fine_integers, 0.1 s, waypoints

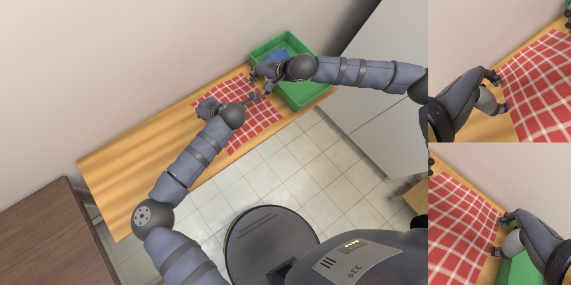R 643 -183 63, 0 0 -100, 99 13 0, 54, tips 15 12 124, 23 81 126, 6 82 125, -10 40 66, -21 39 59. L 613 33 58, 0 0 -100, -99 -13 0, 50, tips 15 -14 124, 24 -79 126, 6 -79 125, -10 -40 66, -21 -40 59. Base. Camera 303 191 751, 31 -16 -94, -48 -88 -1
64254,-18344,6269,-20731,-23584,-58,5435,1485,1201,12393,2348,8118,12569,637,8152,12485,-1025,4005,6585,-2119,3941,5925,61256,3294,5810,23658,-20662,15,5029,1520,-1403,12439,2403,-7921,12569,619,-7944,12549,-987,-3997,6573,-2116,-3956,5928,0,0,0

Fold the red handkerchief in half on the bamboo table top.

64067,-18109,5866,-20713,-23582,-69,5434,1496,1153,12409,2356,8112,12526,633,8157,12481,-1041,4019,6492,-2085,3943,5940,61246,3338,5812,23721,-20648,2,4947,1484,-1411,12403,2387,-7942,12582,607,-7978,12510,-991,-3989,6567,-2089,-3959,5939,-2,0,-10
